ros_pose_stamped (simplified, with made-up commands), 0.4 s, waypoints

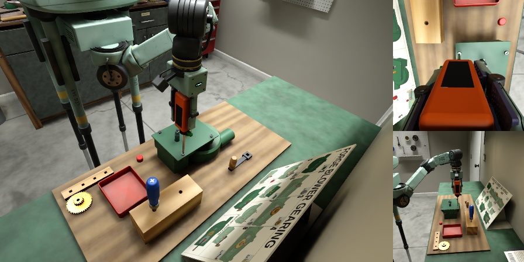R 660 -14 252, 2 0 -100, -100 4 -2, 41. Camera 994 -318 623, -51 54 -68, 67 74 8
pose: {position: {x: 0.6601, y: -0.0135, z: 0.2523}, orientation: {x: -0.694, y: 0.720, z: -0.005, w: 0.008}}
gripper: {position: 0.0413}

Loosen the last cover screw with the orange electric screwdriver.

pose: {position: {x: 0.6601, y: -0.0135, z: 0.2423}, orientation: {x: -0.694, y: 0.720, z: -0.005, w: 0.008}}
gripper: {position: 0.0319}
